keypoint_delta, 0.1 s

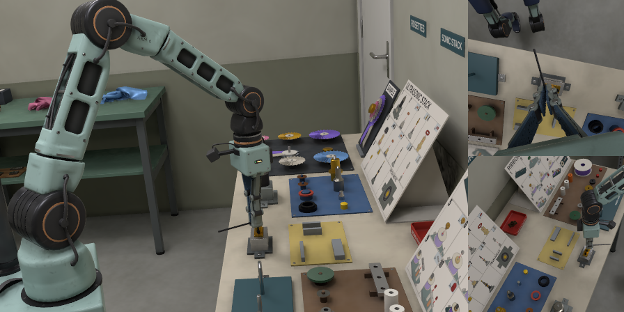R -7 567 1250, 0 100 0, -39 0 92, 3. Base. Camera 646, -3 31 95, 100 10 0

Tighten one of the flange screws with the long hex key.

R500500502490500503512500498
